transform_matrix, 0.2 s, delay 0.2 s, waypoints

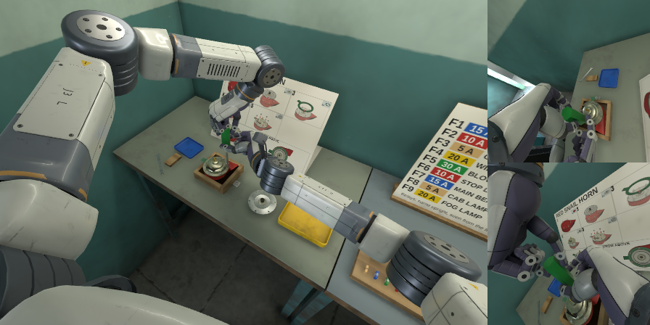R 577 291 165, 0 95 -31, 100 0 0, 16, tips 15 25 124, 15 69 125, 6 44 74, -10 40 66, -21 40 59. L 574 295 207, 0 0 -100, 50 -87 0, 15, tips 15 -26 125, 15 -67 126, 7 -45 63, -10 -42 56, -22 -42 51. Base. Head 24 48. Camera 122 32 646, 61 27 -74, 41 -91 0
right matrix: 0.001 1.000 0.001 0.577 0.310 -0.001 0.951 0.291 0.951 0.000 -0.310 0.165; gripper: 0.016; thumb: 0.015 0.025 0.124; index: 0.015 0.069 0.125; middle: 0.006 0.044 0.074; ring: -0.010 0.040 0.066; little: -0.021 0.040 0.059
left matrix: 0.868 0.496 0.001 0.574 0.496 -0.868 0.001 0.295 0.001 -0.001 -1.000 0.207; gripper: 0.015; thumb: 0.015 -0.026 0.125; index: 0.015 -0.067 0.126; middle: 0.007 -0.045 0.063; ring: -0.010 -0.042 0.056; little: -0.022 -0.042 0.051
base: 0.000 0.000 0.000
head: 0.420 0.838

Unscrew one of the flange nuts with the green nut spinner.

right matrix: -0.001 1.000 -0.005 0.577 0.310 0.006 0.951 0.290 0.951 0.000 -0.310 0.164; gripper: 0.009; thumb: 0.015 0.030 0.124; index: 0.015 0.064 0.125; middle: 0.006 0.044 0.075; ring: -0.010 0.041 0.065
left gripper: 0.026; thumb: 0.015 -0.018 0.125; index: 0.015 -0.074 0.126; middle: 0.006 -0.044 0.071; ring: -0.010 -0.040 0.064; little: -0.022 -0.040 0.057
head: 0.418 0.837
